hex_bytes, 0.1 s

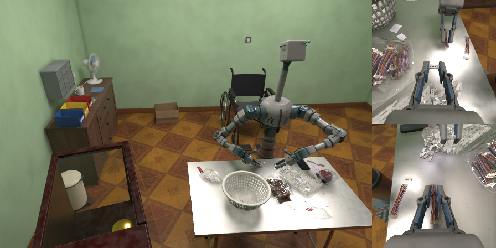R 590 1348 1594, 81 57 -10, -11 0 -99, 15. L 714 1303 1536, -78 62 8, 10 -1 99, 21. Base. Camera 1343, 0 52 86, 100 0 0

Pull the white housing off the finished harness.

7C07E881A803807801E0380A8067D37F77E6805FF3800800800
